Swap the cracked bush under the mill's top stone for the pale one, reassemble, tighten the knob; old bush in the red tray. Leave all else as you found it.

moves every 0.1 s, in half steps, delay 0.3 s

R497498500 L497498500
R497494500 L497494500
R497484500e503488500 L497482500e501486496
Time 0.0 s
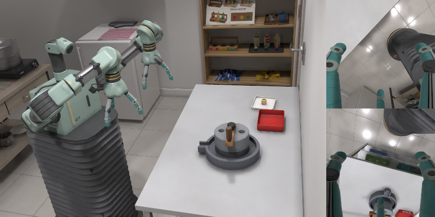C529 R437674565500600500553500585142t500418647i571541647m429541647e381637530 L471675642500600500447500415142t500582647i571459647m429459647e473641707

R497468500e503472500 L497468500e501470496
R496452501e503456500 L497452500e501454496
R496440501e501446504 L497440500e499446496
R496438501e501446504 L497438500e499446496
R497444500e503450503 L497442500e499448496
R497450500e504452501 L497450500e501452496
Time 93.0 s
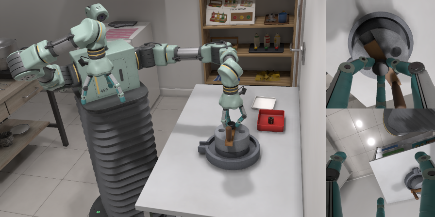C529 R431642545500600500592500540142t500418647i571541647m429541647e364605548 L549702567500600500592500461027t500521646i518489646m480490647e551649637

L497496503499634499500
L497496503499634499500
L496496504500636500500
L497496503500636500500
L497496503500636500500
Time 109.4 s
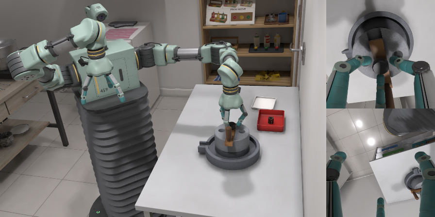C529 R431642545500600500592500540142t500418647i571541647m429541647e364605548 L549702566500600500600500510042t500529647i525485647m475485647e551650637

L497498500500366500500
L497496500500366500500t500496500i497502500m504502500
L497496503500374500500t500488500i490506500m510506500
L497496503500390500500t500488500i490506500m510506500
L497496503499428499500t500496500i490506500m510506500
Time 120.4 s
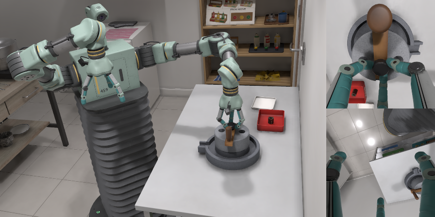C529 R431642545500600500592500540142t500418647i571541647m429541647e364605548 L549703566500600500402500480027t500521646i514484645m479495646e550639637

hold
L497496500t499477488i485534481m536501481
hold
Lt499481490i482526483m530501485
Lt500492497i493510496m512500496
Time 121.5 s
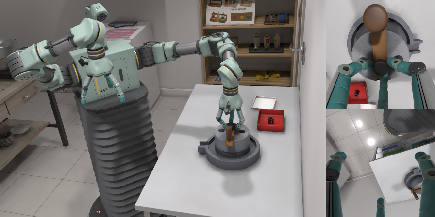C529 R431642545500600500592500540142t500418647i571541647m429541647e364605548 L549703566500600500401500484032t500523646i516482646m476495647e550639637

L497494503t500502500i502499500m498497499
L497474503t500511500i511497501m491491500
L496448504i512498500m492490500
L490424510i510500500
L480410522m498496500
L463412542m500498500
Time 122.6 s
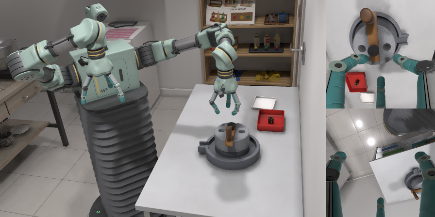C529 R431642545500600500592500540142t500418647i571541647m429541647e364605548 L544685572500600500401500484057t500537646i531481646m468482646e550629643

L437466573
L451474556
L471484534
L484492515
hold
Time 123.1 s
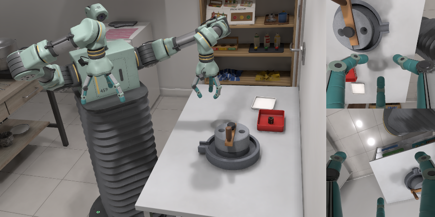C529 R431642545500600500592500540142t500418647i571541647m429541647e364605548 L528674591500600499401500485057t500537646i531481646m468482646e552626657

hold
hold
hold
hold
hold
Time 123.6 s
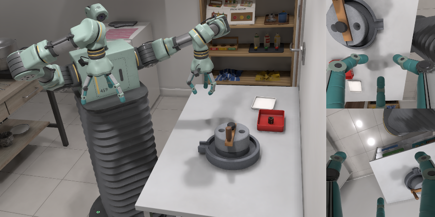C529 R431642545500600500592500540142t500418647i571541647m429541647e364605548 L525673595500600500401500484057t500537646i531481646m468482646e552625659

hold
hold
hold
hold
hold
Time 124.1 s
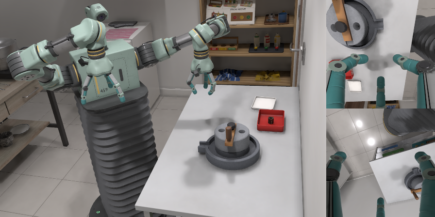C529 R431642545500600500592500540142t500418647i571541647m429541647e364605548 L525673595500600500401500484057t500537646i531481646m468482646e552625659

done
